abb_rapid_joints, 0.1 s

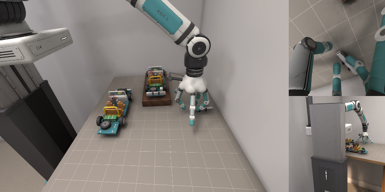R joints 9 74 58 0 47 -12, 730 -102 35, 0 0 -100, 100 5 0, 40, tips 0 -28 146, 111 -36 131, 17 22 147, -17 23 146, -113 -36 129. Torso joints 806. Base. Camera 571 -560 406, -6 84 -55, 99 0 -11
MoveAbsJ [8.7,74.1,58.4,0.0,47.2,-11.8], vmax, fine, tool0;
g_MoveTo 40.2;
Set_thumb [0.0,-28.1,146.5];
Set_index [111.2,-36.2,130.7];
Set_middle [16.6,22.3,146.6];
Set_ring [-16.7,23.0,146.4];
Set_little [-112.7,-36.4,129.2];
Set_torso [806.1];
Set_base [0.0,0.0,0.0];

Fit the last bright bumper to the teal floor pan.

MoveAbsJ [8.8,74.4,58.2,0.0,47.1,-11.9], vmax, fine, tool0;
g_MoveTo 40.0;
Set_thumb [0.0,-27.3,146.5];
Set_index [113.3,-36.9,128.5];
Set_middle [16.1,22.1,146.6];
Set_ring [-16.1,22.4,146.3];
Set_little [-112.6,-36.3,129.3];
